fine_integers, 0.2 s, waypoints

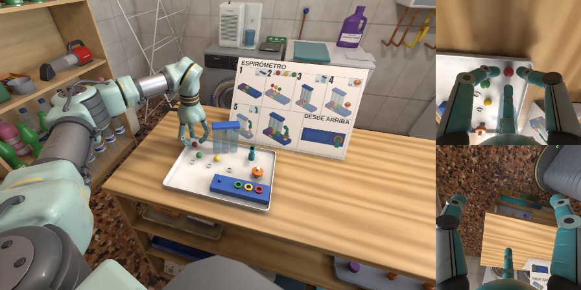R 390 -460 249, 0 0 -100, 0 100 0, 142, tips 0 -82 147, 71 41 147, -71 41 147. L 536 431 42, 0 0 -100, 63 77 0, 33, tips 0 24 147, 21 -12 146, -22 -12 146. Base. Head 33 41. Camera 96 45 512, 64 41 -65, 54 -84 0
39028,-46030,24860,-23,-31411,-21,14210,0,-8183,14668,7070,4080,14674,-7070,4080,14674,53645,43143,4219,10563,29548,-9,3338,0,2440,14665,2143,-1246,14630,-2151,-1249,14633,0,0,0,5701,7089

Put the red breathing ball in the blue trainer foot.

39037,-46008,24865,-23,-31406,-40,14210,0,-8180,14669,7068,4079,14675,-7068,4079,14675,53675,43092,3291,10934,29366,94,3334,0,2450,14664,2153,-1252,14626,-2166,-1248,14629,-3,-8,-2,5675,7091
